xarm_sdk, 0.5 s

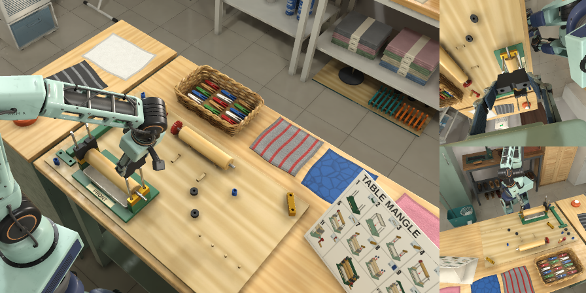R 312 -165 271, 11 35 -93, -95 32 1, 75. Base. Camera -270 -619 1253, 58 20 -79, 37 -93 3
arm.set_servo_cartesian([312.3, -165.2, 270.7, 179.6, 21.7, -108.9])
arm.set_gripper_position(462)
base.move(0.0, 0.0, 0.0)

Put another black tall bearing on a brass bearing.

arm.set_servo_cartesian([314.4, -160.0, 261.3, 179.6, 21.8, -108.9])
arm.set_gripper_position(407)
base.move(0.1, 0.0, 0.0)
